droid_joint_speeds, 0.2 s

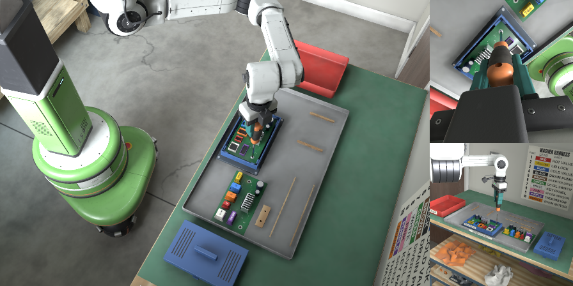R joints -41 80 88 110 -80 -94 -22, 729 -111 199, 2 -2 -100, -72 -69 0, 31. Torso joints 517. Base. Camera 770 -750 1187, -13 49 -86, 97 24 -1

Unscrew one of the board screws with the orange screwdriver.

[0.03, -0.12, -0.09, 0.03, 0.12, -0.14, -1.98, 1.00, 0.003, 0.000, 0.000, 0.00]
